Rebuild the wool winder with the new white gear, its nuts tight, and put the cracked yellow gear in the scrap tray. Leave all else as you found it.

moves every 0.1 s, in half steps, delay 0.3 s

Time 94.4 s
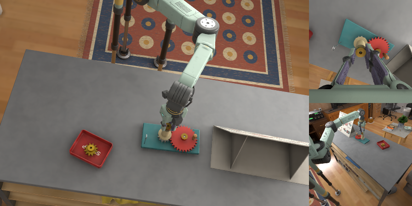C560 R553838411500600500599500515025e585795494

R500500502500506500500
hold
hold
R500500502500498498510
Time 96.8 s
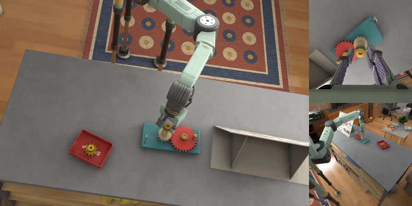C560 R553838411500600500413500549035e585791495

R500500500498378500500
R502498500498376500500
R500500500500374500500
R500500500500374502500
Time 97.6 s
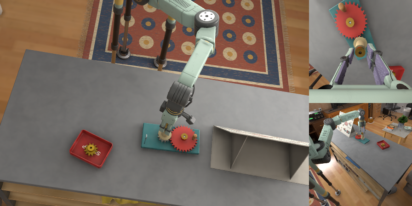C560 R553838412500600500471500404035e584786496

hold
hold
hold
hold
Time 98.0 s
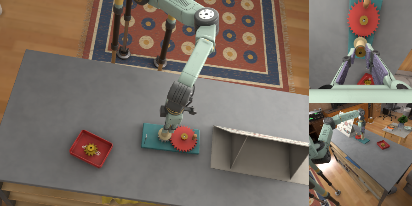C560 R553838412500600500505500400026e584784496

hold
R500500500500510500500
R500500500500550500500
R500500500500596500500
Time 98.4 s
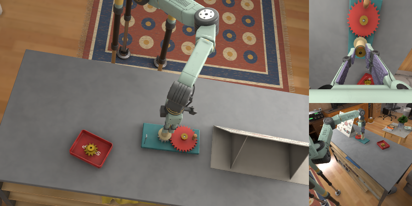C560 R553838412500600500504500400026e584784496

R498500500500620500500
R498500500500624500500
R498500500500624500500
R500500500500624500500e503522495
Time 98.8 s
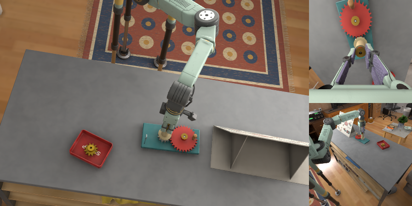C560 R553838412500600500450500413025e584786496

R500500500500626500500
R500500500500624500500
R498500500500626500500
R498500502500626500500
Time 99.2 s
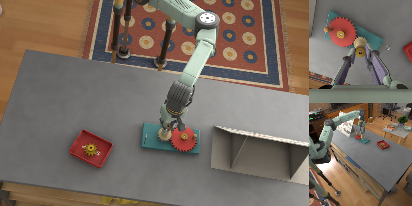C560 R553838412500600500401500485025e585790495

R498500502500624500500
R500500502500624498500
R500500500500626498500
R500500500500626498500
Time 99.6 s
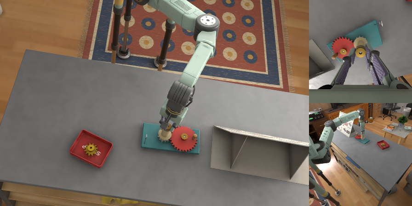C560 R553838411500600500426500568025e585792495

R500500500500624500500
R500500502500622500500
R500500502500622500500
R500500500502626500500
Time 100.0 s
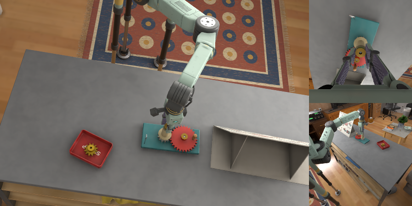C560 R553838411500600500508500600025e585794494

R500500500502626498500
R500500500500624500500
R500500500500626500500
R500500500500618498500
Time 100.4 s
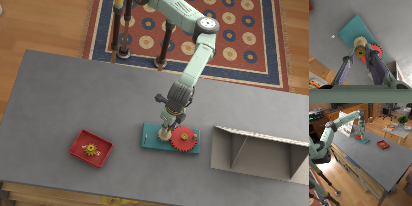C560 R553838412500600500583500556025e585795494

R500500500500572500500
R500500500500530500500
hold
hold
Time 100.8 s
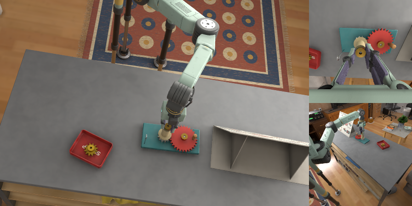C560 R553838412500600500599500484025e585796494

R500500500500500500510
hold
hold
hold
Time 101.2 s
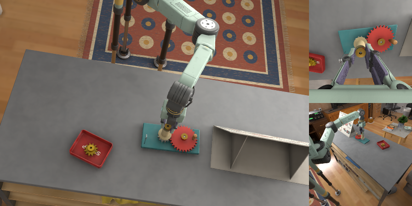C560 R553838412500600500598500482026e585796494

R500500500500492500500
R500500500500450500500
R500500500500404500500
R500500500500380500500
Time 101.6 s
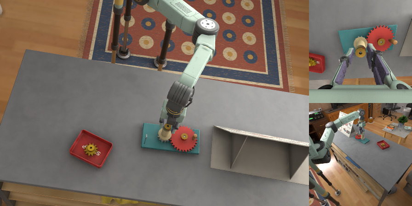C560 R553838412500600500599500483035e585796494

R500500500500378500500
R500500500500376500500e500500500
R500500500500376500500
R500500500500374500500
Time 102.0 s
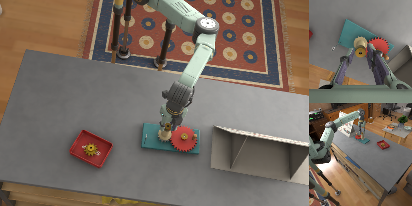C560 R553838412500600500582500557035e585795494

R500500500500374500500
R500500500500376500500
R500500500500374500500
R500500500500374500500
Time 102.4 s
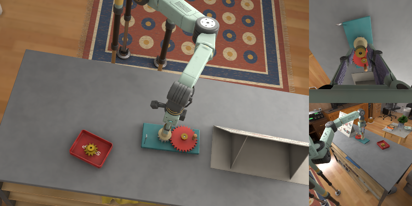C560 R553838412500600500508500600035e585794494

R500500500500374500500
R500498500500378500500
R500498500500376500500
R500500500500376500500
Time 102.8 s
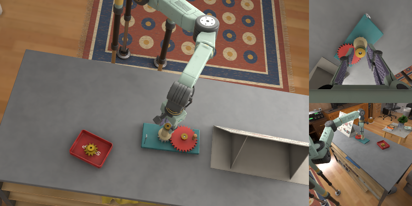C560 R553838412500600500426500567035e585792494

R500502500500376500500
R500500500500378500500
R502500500500376500500
R500500500500378500500e500494502
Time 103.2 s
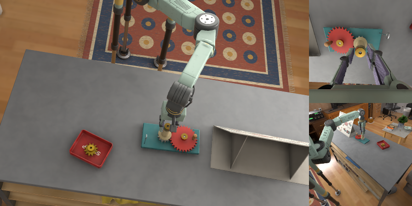C560 R553838412500600500401500484035e585789495

R500500500500376500500
R500500500500374500500
R500498500500382500481
R500498500500426500500
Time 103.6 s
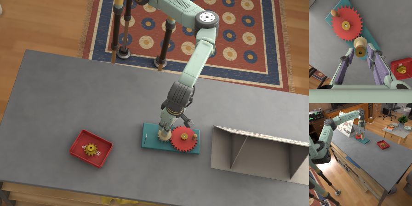C560 R553838412500600500450500413035e584788495

R500500500500472500500
hold
hold
hold
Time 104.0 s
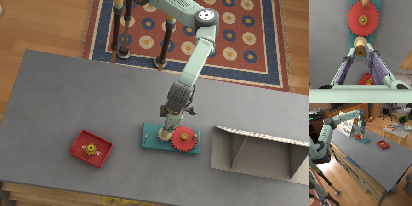C560 R553838412500600500504500400026e584785496

hold
hold
R500500500500510500500
R500500500500550500500
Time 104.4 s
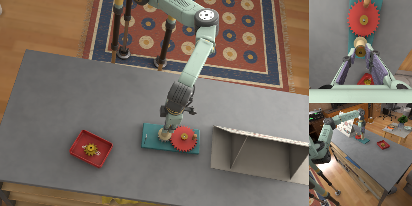C560 R553838412500600500505500400025e584785496

R500502500500594500500
R500502500500618500500
R500502500500624500500
R500502500500626500500
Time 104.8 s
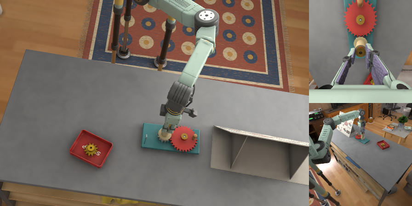C560 R553838412500600500470500405025e584786496

R500502500500626500500
R498502500500624500500
R498502500500624500500
R498502500500626500500
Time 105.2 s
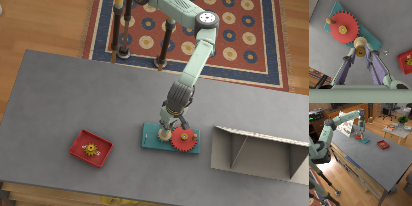C560 R553838412500600500407500463025e585789495

R498500500500626500500
R498500500500624500500
R498500500500624500500
R498500500500624500500
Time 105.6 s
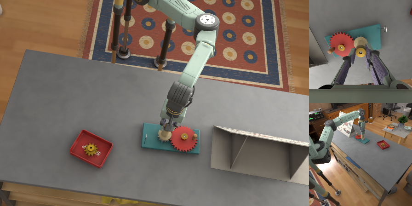C560 R553838412500600500414500551025e585791495

R498500501500624500500
R498500501500622500500
R498500501500626500500
R498500502500624500500
